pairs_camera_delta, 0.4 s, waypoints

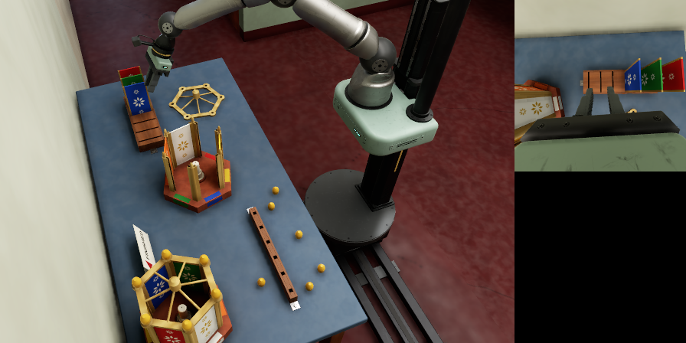R -358 -287 1534, -42 73 54, -42 -68 60, 26. Camera 1202, 0 -64 -76

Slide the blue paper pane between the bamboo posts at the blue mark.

position x=-50 y=-45 z=+71 rotation rx=-1.0 ry=+1.4 rz=+4.3
